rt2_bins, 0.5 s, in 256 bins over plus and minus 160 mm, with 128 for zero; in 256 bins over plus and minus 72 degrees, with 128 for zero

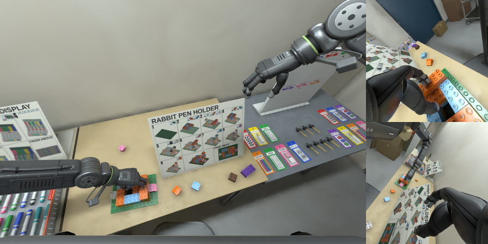R 449 -217 422, 0 0 -100, 6 100 0, 51, tips 13 8 105, 20 71 105, 6 71 105, -8 34 55, -18 33 50. L 291 194 78, 0 2 -100, -19 98 2, 47, tips 13 -10 104, 21 -69 106, 6 -69 106, -9 -34 55, -18 -34 49. Base. Head 0 52. Camera 128 1 701, 62 0 -78, 0 -100 0

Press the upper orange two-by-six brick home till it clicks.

0 128 128 128 128 128 128 92 128 128 128 128 128 128 128 128 128 128 128 128 128 128 128 127 129 131 128 128 128 84 128 128 128 127 127 127 127 128 128 128 128 128 128 128 128 128 128 128 128 128
